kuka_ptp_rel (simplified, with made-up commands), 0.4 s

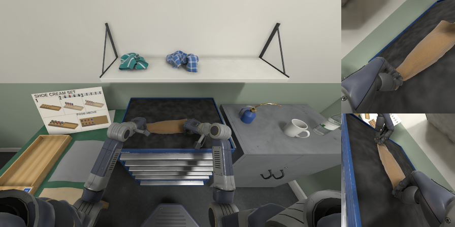R joints -20 13 21 103 28 -76 -47, 506 -94 983, 24 10 -97, 68 70 24, 0, tips 14 48 124, 23 49 125, 2 49 126, -13 46 122, -28 49 109. L joints 50 21 -61 106 17 -67 9, 524 159 983, 17 -8 -98, -97 17 -18, 0, tips 14 -43 125, 19 -54 127, 4 -51 125, -13 -47 121, -28 -49 110. Torso joints 687. Base. Head 0 46. Camera 114 1 1550, 70 0 -72, 0 -100 0

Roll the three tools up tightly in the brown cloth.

R: GRIP(0.5)
